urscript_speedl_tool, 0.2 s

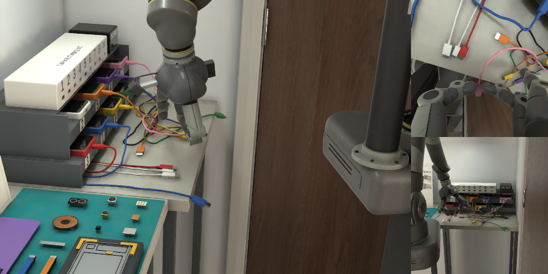R -12 503 1203, 13 96 25, -32 -20 93, 8, tips 0 -18 159, 30 94 176, 0 14 161, -30 95 177. Base. Camera 1415, 2 39 92, 100 -4 0

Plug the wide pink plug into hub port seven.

speedl(in_tool([-0.037, 0.095, -0.090, -0.53, 0.38, -1.25]), a=5)
rq_move(255)
set_thumb([0.000, 0.005, -0.003])
set_index([0.000, 0.000, 0.000])
set_middle([0.000, -0.011, -0.009])
set_ring([0.000, 0.000, 0.000])
set_base([0.000, 0.000, 0.00])
